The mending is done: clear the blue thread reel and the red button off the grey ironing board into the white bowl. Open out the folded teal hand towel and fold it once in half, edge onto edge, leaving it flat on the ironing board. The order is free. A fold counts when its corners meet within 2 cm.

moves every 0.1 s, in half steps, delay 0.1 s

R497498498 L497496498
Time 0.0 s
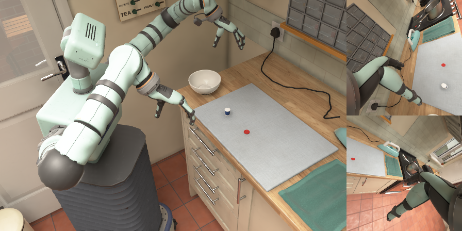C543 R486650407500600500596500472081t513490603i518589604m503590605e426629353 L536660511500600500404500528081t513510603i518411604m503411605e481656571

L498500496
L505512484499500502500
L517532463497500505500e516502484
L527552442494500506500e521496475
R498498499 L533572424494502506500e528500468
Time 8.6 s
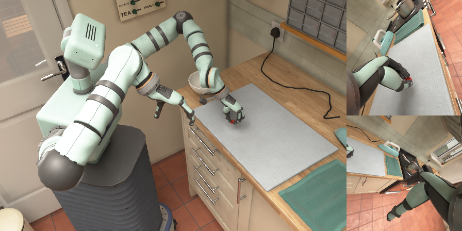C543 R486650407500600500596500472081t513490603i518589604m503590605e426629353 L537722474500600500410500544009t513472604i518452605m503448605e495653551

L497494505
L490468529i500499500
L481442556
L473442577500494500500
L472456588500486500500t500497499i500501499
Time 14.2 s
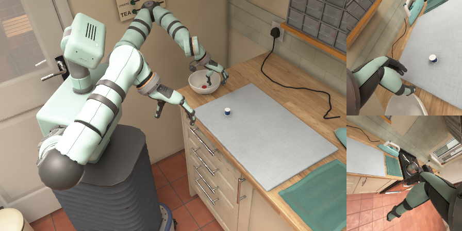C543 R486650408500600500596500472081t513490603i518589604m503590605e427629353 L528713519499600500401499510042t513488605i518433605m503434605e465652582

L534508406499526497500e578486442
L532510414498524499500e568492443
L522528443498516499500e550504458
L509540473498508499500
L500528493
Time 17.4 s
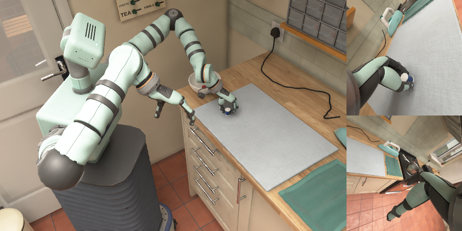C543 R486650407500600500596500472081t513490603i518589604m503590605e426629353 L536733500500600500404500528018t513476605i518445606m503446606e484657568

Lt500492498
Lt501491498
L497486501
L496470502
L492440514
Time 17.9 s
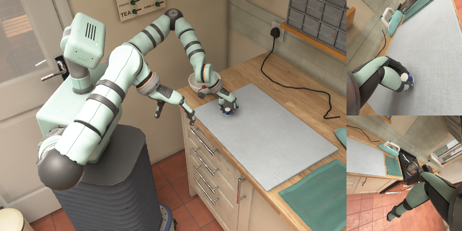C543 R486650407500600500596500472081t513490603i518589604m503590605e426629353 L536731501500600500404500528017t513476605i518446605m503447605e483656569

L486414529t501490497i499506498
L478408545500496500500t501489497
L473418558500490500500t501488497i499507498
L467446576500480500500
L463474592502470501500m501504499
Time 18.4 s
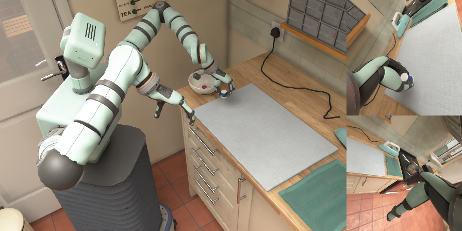C543 R486650407500600500596500472081t513490603i518589604m503590605e426629353 L531711512500600499403501523017t513476605i518446605m503447605e466651581

L459490599502466501500
L457496598502466501500
L456498599502464501500e415526534
L458500596502466501500
L468516574502474501500
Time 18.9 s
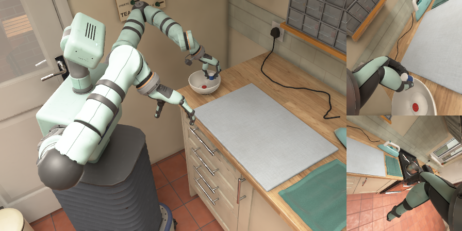C543 R486650408500600500596500472081t513490603i518589604m503590605e427630353 L518710541500600499401500489017t513475605i518446605m504446605e442657591

L477532551502482501500
L488524525502490501500
hold
hold
hold
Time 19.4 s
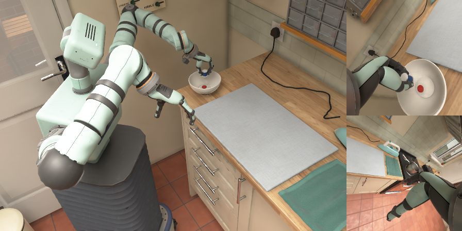C543 R486650408500600500596500472081t513490603i518589604m503590605e427630353 L516715548500600500402500480017t513475605i518446605m504446605e437658592

hold
L496496500
L498514496
L500546488
L500566484
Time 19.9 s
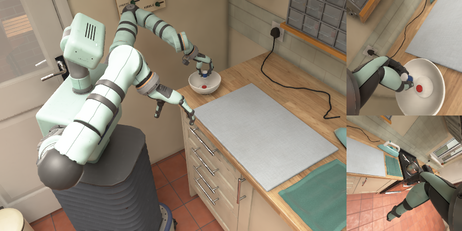C543 R486650408500600500596500472081t513490603i518589604m503590605e427630353 L516720547500600500402500480017t513475605i518446605m504446605e440657591

L500568484
L500558488
L499544495
L497528498
hold
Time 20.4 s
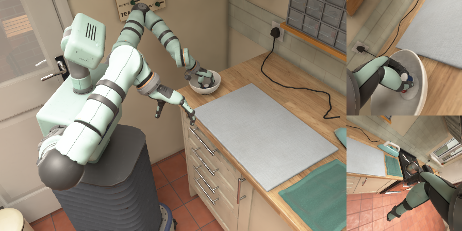C543 R486650408500600500596500472081t513490603i518589604m503590605e427630353 L516734544500600500402500480017t513476605i518446605m504446605e449656589

hold
hold
hold
Lt500494499i500504499m500502499
L497498501t500499500i500500501m500501500
L497496501t500501500i500499500m500499500
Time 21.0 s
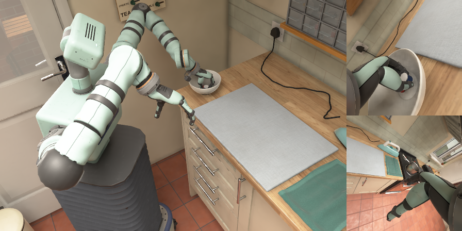C543 R486650407500600500596500472081t513490603i518589604m503590605e427630353 L516734544500600500402500480018t513476605i518445605m504446605e449656589

L498490499t500501500i500498500m500498500
L498462499t500502500i500498500m500497500
L498430499t500502500i500497500m500497500
L498410496t500508500i500492500m500492500e466510510
L499402490t500509500i500492500m500491500e477508507
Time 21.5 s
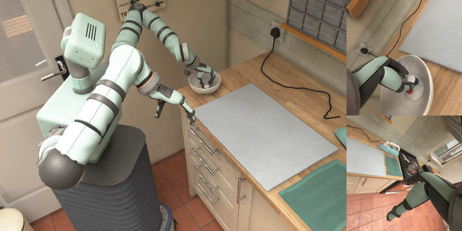C543 R486650408500600500596500472081t513490603i518589604m503590605e427629353 L517719544500600500402500480030t513482605i518439606m504440605e443657591

L507412465498506499500
L516430437498512499500
L523448416497514501500
L525464406497516501500
L524470403496518500500
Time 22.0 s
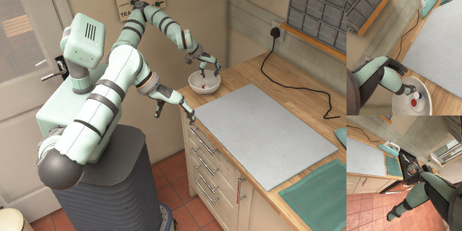C543 R486650408500600500596500472081t513490603i518589604m503590605e427630353 L522705527499600498400499490040t513487605i518435606m504434605e455653586

L522472404496518500500
L522472404496516500500e573468447
L523472402495516497500
L524472403495516497500
L526474404494514499500
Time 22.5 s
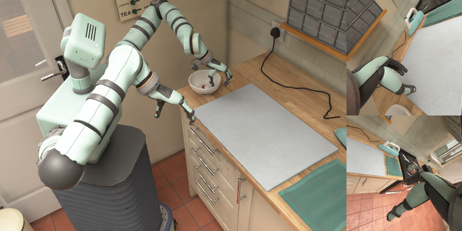C543 R486650407500600500596500472081t513490603i518589604m503590605e427630353 L529698500499600495400500506040t513487605i518435606m504434605e475645572

L528478405494512499500
L528480405495512497500
L529482403495510497500
L531484404492508498500
L532486405492506498500e539494421
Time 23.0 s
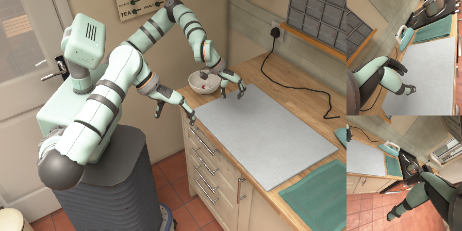C543 R486650407500600500596500472081t513490603i518589604m503590605e426630353 L538693474499600490401501516040t513487605i518435606m504434605e489641552

L532486405491506495500
L532488405491506495500
L534490406493504496500
L534488406492504498500
L534488406490504497500
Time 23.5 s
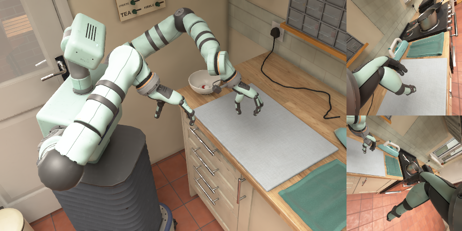C543 R486650407500600500596500472081t513490603i518589604m503590605e426629353 L549690444500599483402504521040t513487605i518435606m504434605e498642529

L536488407491504495500
L535490409491504495500
L535490409491504495500
L536490407491504495500
L537488406491504495500
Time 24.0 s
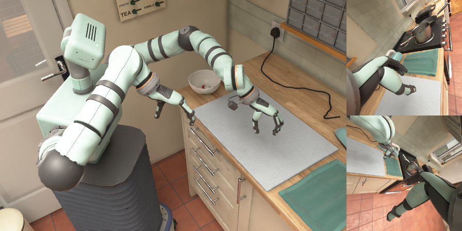C543 R486650407500600500596500472081t513490603i518589604m503590605e426629353 L559688417502597477404508525040t513487605i518435606m504434605e500649503

L533488415493502496500
L520494449495500497500
hold
hold
hold
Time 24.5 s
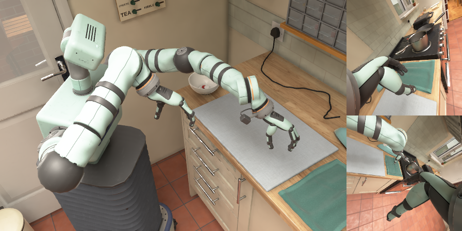C543 R486650407500600500596500472081t513490603i518589604m503590605e426629353 L562687408503597474404510525040t513487605i518435606m504434605e496655487

hold
hold
L498498503
L496498507
hold
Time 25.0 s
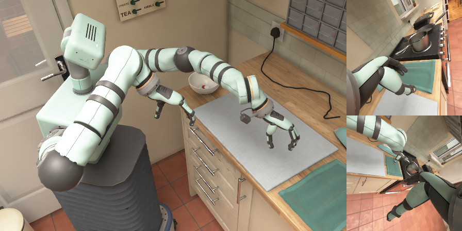C543 R486650407500600500596500472081t513490603i518589604m503590605e426629353 L563687408503597474404510525040t513487605i518435606m504434605e496655487

hold
hold
L498498503
R499500502 L498502503
R501510503e503510499 L499512502e506524497
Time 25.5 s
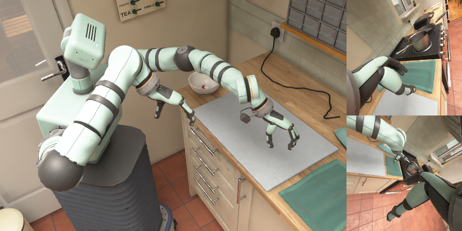C543 R486650407500600500596500472081t513490603i518589604m503590605e426630353 L563687409503597474404510525040t513487605i518435606m504434605e497655488

R502526501e503522499 L499528502e515548502
R502540501e506536497 L501544503e525568505
R503548502501500503500e510542494 L502552504499500502500e527574509
R502546501e510542494 L501548503e525568508
R499540502e510542494 L498538503500500500500e522560506
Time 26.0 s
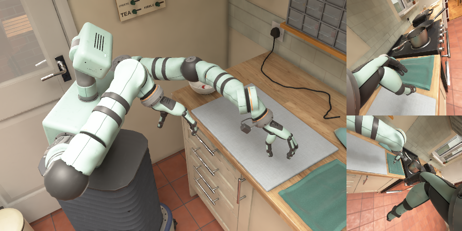C543 R487662407498600501596502472081t513490603i518589604m503590605e428639351 L564700408502597474404509525040t513487605i518435606m504434605e503671490

R495534504e512542495 L494534503e521556503
R495530504e512540495 L494532503e521554503
R498532503e512540495 L498532503e520554502
R499532502e512540495 L499532502e521554500
R499534502e514544496 L499534502e522558501
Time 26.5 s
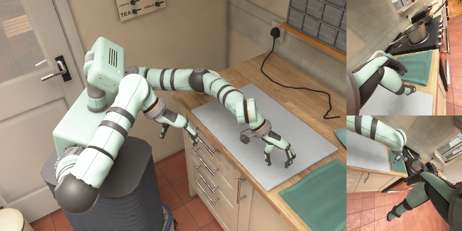C543 R487672407499600501596501472081t513490603i518589604m503590605e430649350 L563711408503597474404509525040t513487605i518435606m504434605e509686492

R496538502e515548495 L496536502e524566502
R495536504e515546495 L495532504e523566500
R493524505499500497500e511540497 L495522504e522558499
R491510504e509532501 L494506503499500497500e519548495
R491500504 L492494502e509528493
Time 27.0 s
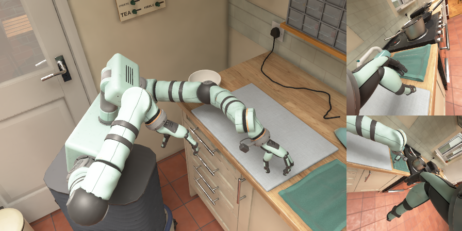C543 R486681407500600500596500472081t513490603i518589604m503590605e433661349 L563719409503597474404510525040t513487605i518435606m504434605e515702493

L494490503e500508496
hold
hold
hold
L517534471504500500500
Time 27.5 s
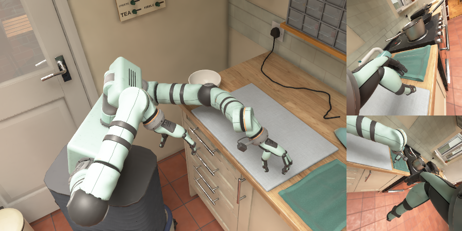C543 R485681407500600500596500472081t513490603i518589604m503590605e433661350 L562717409504597474404511525040t513487605i518435606m504434605e515702493

L530564445507500500500
R498498499 L526574448506500497500
L516570465504500498500
L506552485
L500532500501500498500
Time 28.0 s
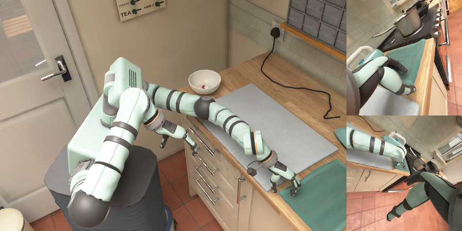C543 R486681407500600500596500472081t513490603i518589604m503590605e433661350 L569735398504598479404509526040t513487605i518435606m504434605e510708479

L497516505
hold
hold
Lt500495500i500503500m500503500
Lt500493500i500506500m500505500
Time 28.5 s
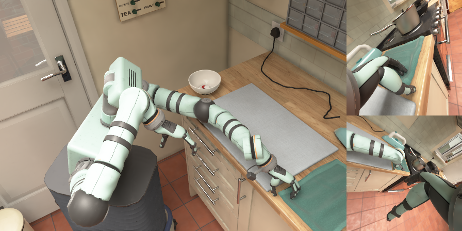C543 R486681407500600500596500472081t513490603i518589604m503590605e433661350 L569737398505598479404510526038t513485605i518436606m504435605e510709479

hold
Lt500494500i500506500m500505500
L496500502t500494499i500506499m500505500
Lt500494499i500507499
Li500506500m500504501
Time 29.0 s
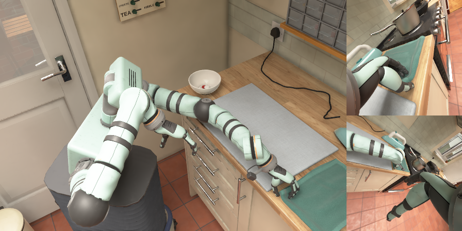C543 R486681407500600500596500472081t513490603i518589604m503590605e433661350 L569737398505598479404510526021t513476604i518444605m504441605e510709479

Lt500497500m500504500
Li500505500m500505500
Lt500497500i500506499m500505500
Lt499497500i500506499
Lt499496500i500505500m499504500
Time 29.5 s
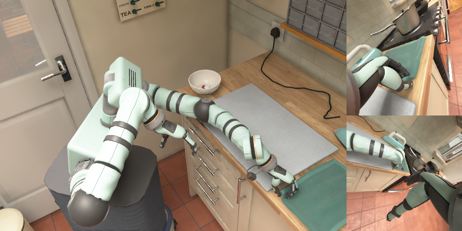C543 R486681407500600500596500472081t513490603i518589604m503590605e433661350 L569737398505598479404510526012t513473604i518451605m504447605e510709479

Lt500496500i500505500m499504500
Lt500496500i500505500m500504500
Lt500495500i500506500m500504501
Lt500495500i500506499m500504501
Lt500494499i500507498m500502500
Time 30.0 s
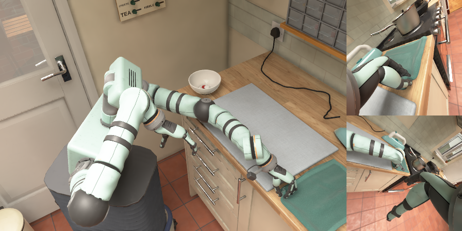C543 R486681407500600500596500472081t513490603i518589604m503590605e433661350 L569736398505598479404510526005t513470605i519455606m503451606e510709479

Lt500492499i499507498m500499500
Lt501487496i498509497m500504499
Lt502478491i497515494m500507498
Lt504469485i497521490m500511496
Li496521490
Li494519490m501509496
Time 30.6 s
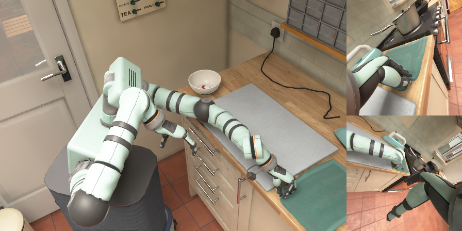C543 R486681407500600500596500472081t513490603i518589604m503590605e433661350 L569737398505598479404510526000t512468605i521457606m503454604e510709479

Li496520490
hold
Li497521489
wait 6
L496500502
L498486503
L498470503
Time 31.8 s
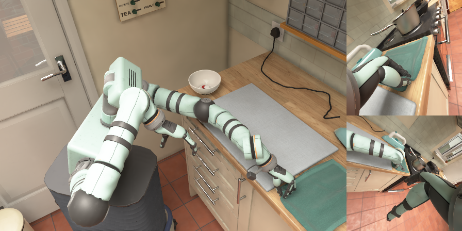C543 R486681407500600500596500472081t513490603i518589604m503590605e433661350 L569736398505598479404510526000t511467605i518456606m504454605e510709479

L491452511
L486438520
L486434524
L489438523
L494462515
